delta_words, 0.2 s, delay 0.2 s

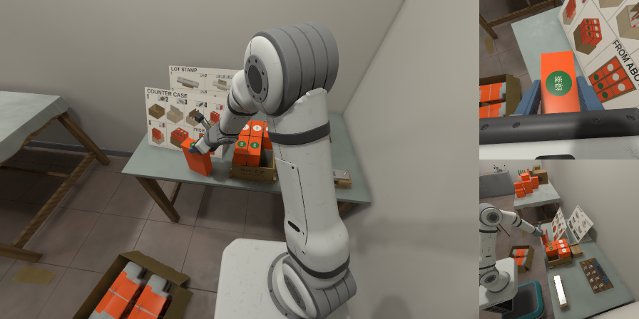R -183 565 521, -65 68 34, 47 0 88, 50. Base. Camera 750, 0 78 62, 100 0 0

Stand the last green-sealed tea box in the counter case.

R right 3 up 94 away 1 tipaway 5 cw 5 tipleft 1 close 9 B500500500
